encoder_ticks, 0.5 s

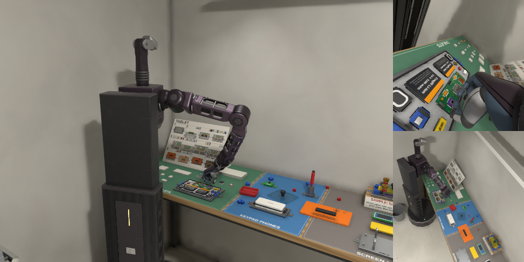R joints -31 84 -37 107 145 -16 -121, 184 -308 24, 0 0 -100, 34 94 0, 3, tips 14 28 90, 15 51 92, 5 36 61, -8 34 54, -18 33 47. Torso joints 788. Base. Camera -1352 -612 754, 94 23 -27, 24 -97 1
1697,3003,1625,3269,3695,1871,666,3,14,28,90,15,51,92,5,36,61,-8,34,54,-18,33,47,788,0,0,2048

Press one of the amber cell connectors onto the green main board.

1775,3012,1555,3320,3536,1883,809,12,14,22,90,14,57,92,5,36,63,-8,34,55,-17,33,48,788,0,0,2048
